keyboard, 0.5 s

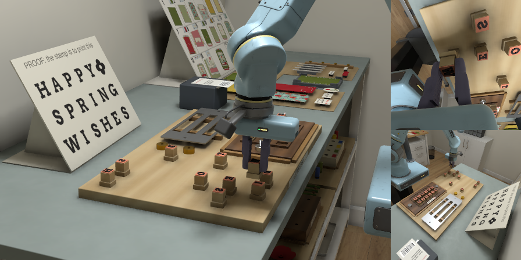R 103 367 951, -1 100 -1, -93 0 37, 19. Camera 1287, 1 31 95, 100 -2 0

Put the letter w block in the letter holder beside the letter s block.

> d36 r3 w106 i2 j1 x4
